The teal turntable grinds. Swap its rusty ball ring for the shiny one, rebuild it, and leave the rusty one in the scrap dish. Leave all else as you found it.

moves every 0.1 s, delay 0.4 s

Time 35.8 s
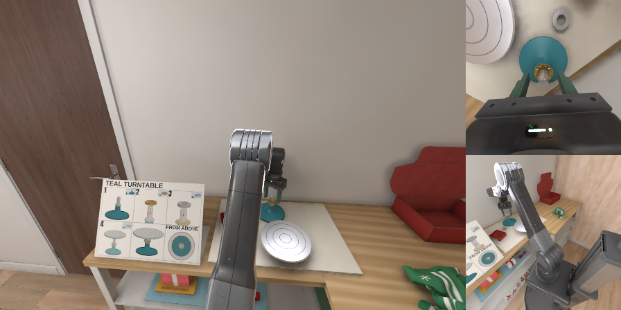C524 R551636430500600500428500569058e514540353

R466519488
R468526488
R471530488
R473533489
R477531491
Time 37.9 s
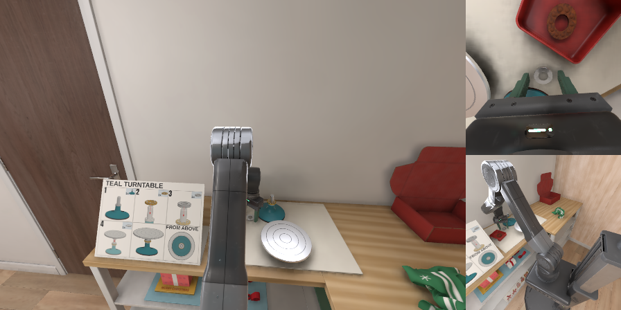C524 R524658420500600500428500569058e503538353

R500499499500500500460
R500499499500500500460
R500499499500500500460
hold
R499499499500500500460
R499499499500500500490
R500495500500500500490
R500488500501500500490
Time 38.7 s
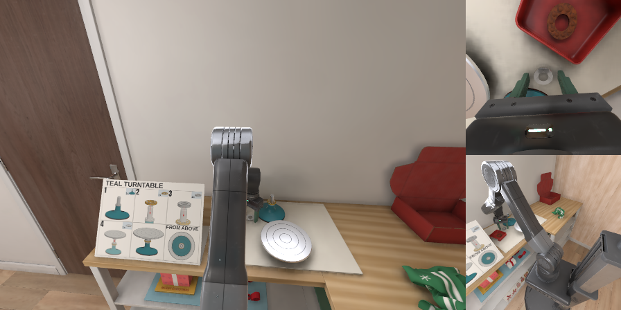C524 R524658420500600500428500569050e503538353

R501477499
R503464499
R507457502
R513456504
R520459506499500500500
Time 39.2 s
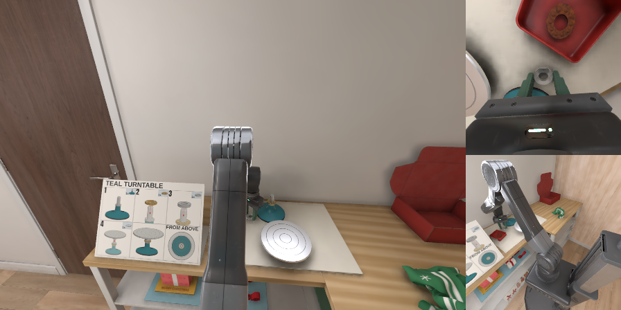C524 R524655420500600500428500569039e502537352

R527463509
R533471511
R538480513
R537492512
R529505509
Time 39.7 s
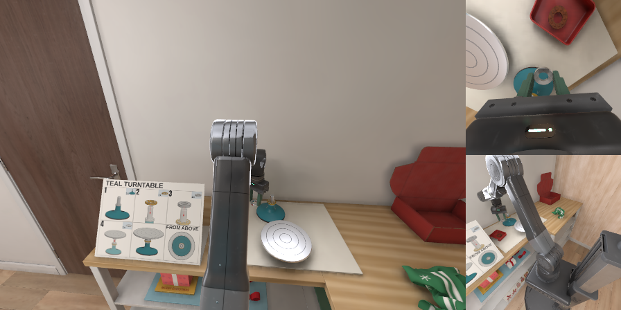C524 R530634422500600500428500569039e504532345

R518509506
R507505502
hold
hold
hold
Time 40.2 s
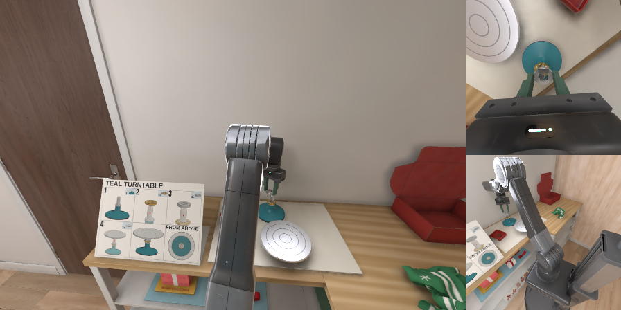C524 R548626429499600499428500569039e513537349

R499499499
hold
R499502499
R499506499
R499509499
R499511499
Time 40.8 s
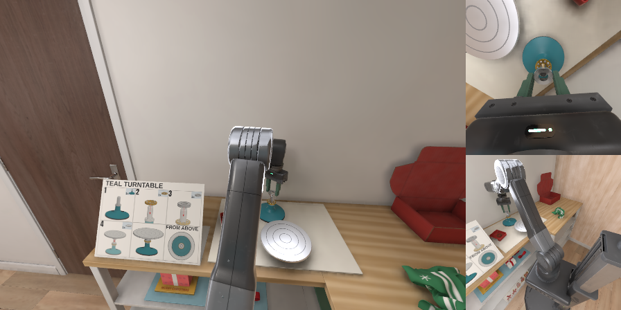C524 R551628430500600500428500569039e514538351

R499513499
R499514499
R499512499
R499508499
R499506499
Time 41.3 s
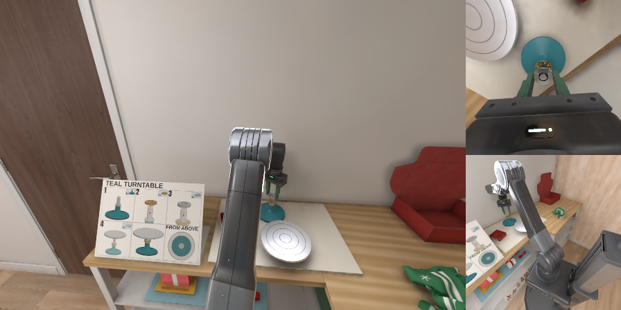C524 R550633430500600500428500569039e514539352

R499505499
R499503499
hold
hold
R499499499500500500525
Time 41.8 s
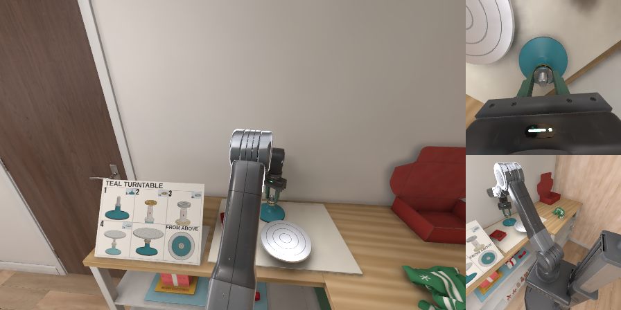C524 R550639430500600500428500569039e515541354

hold
hold
hold
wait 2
R500496499
R500489499
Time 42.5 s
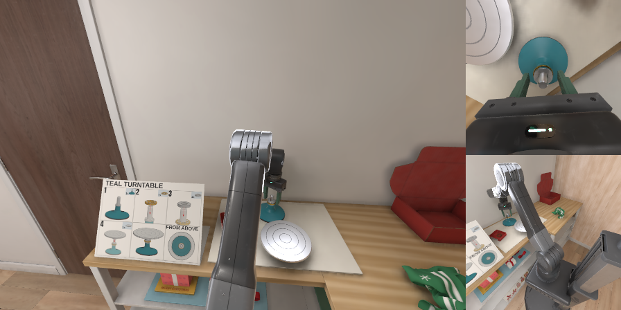C524 R550639430500600499428500569064e515541354

R499482499
R499477498
R500474494499499503500
R501474485497499509500
R503478475497499514500
R506483466497499517500
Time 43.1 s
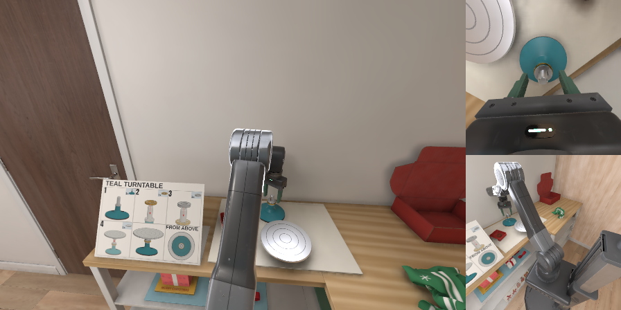C524 R550635430500600500428500569064e514539353

R506487462499500518500
R506492462500501519500
R507494462502501518500
R507496463504501518500
R507497463506502517500
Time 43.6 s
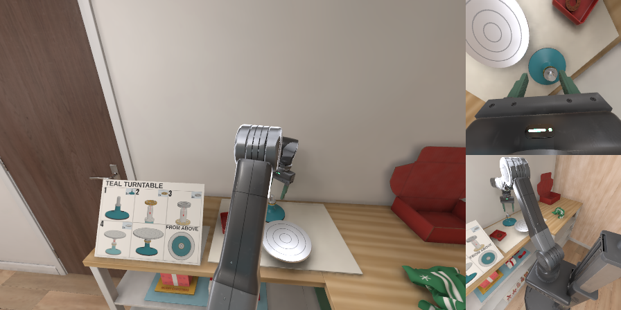C524 R552623420481598496428489568064e519535346

R507499465508503516500
R507500466509504515500
R507501467510504514500
R507502468511505513500
R507503469512506512500
